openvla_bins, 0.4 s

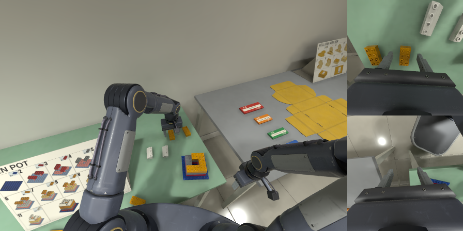R 292 289 633, 0 67 74, -93 26 -24, 66. L -11 107 869, 0 67 74, -98 16 -14, 66. Base. Camera 759, 0 -67 -74

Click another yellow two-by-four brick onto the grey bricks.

128 128 128 128 128 128 154 128 139 140 128 129 129 61 128 128 128
